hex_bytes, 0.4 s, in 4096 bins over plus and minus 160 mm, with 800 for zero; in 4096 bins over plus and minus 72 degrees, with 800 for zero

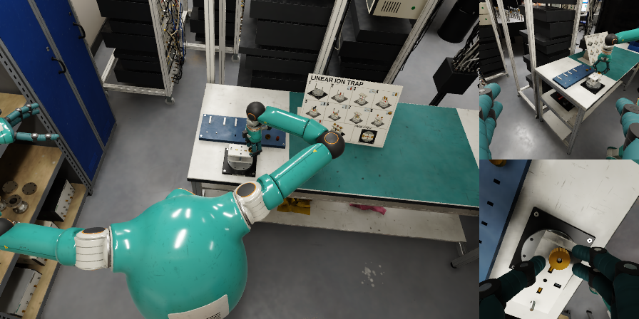R 110 1150 830, 1 100 0, 41 0 -91, 29, tips 0 -24 145, 12 23 147, -12 22 147. L -562 822 667, 71 34 61, 66 -2 -75, 126, tips 0 75 145, 12 -74 147, -12 -74 147. Base. Camera 1272, 4 83 56, 100 -5 0

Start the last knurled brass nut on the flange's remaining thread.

8A17A66E08048006C9C4F800800800800800800800800800800800800800800800000800800800800800800800800800800800800
